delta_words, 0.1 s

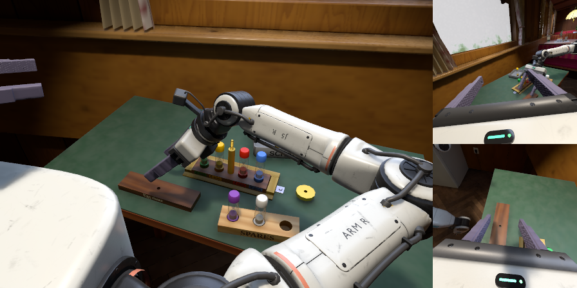R -129 472 544, -63 73 25, 36 0 93, 80. L -353 250 541, 86 13 50, 50 -2 -86, 128. Base. Camera 563, 0 60 80, 100 0 0

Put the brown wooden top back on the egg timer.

R left 12 down 32 near 7 tipaway 0 L right 0 B500500500
